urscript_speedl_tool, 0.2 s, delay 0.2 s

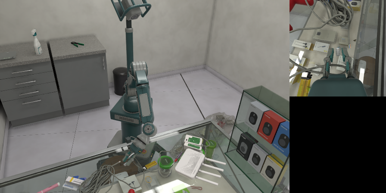R -91 916 826, -59 64 -49, -63 0 77, 21. Base. Camera 937, 0 53 85, 100 0 0

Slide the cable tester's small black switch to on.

speedl(in_tool([0.014, -0.077, -0.134, -0.19, 0.00, 0.15]), a=5)
rq_move(118)
set_base([0.000, 0.000, 0.00])
